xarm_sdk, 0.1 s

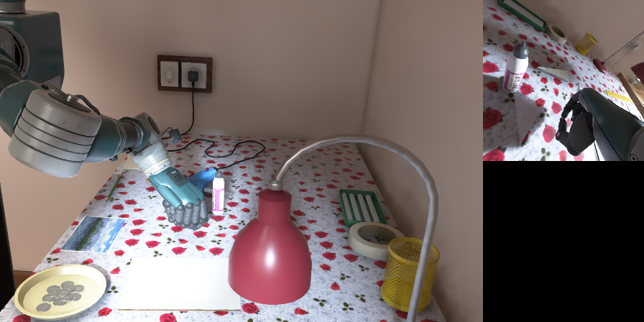R 442 -121 752, 0 0 -100, 91 -41 0, 0, tips 18 36 106, 19 54 108, 6 44 66, -10 41 59, -21 40 53. Camera 587 -990 1249, -4 93 -36, 100 6 4
arm.set_servo_cartesian([442.0, -121.0, 752.1, 180.0, 0.0, 65.6])
arm.set_gripper_position(0)
arm.move_thumb(17.6, 35.7, 106.1)
arm.move_index(19.1, 54.3, 108.0)
arm.move_middle(6.4, 43.6, 66.0)
arm.move_ring(-9.5, 40.9, 58.7)
arm.move_little(-21.2, 39.8, 53.1)

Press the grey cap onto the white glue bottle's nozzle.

arm.set_servo_cartesian([450.9, -104.2, 789.3, 178.6, 0.0, 65.6])
arm.move_thumb(18.1, 38.4, 104.7)
arm.move_index(19.5, 50.5, 106.1)
arm.move_middle(6.4, 44.0, 65.4)
arm.move_ring(-10.5, 41.3, 58.1)
arm.move_little(-21.2, 40.8, 52.6)
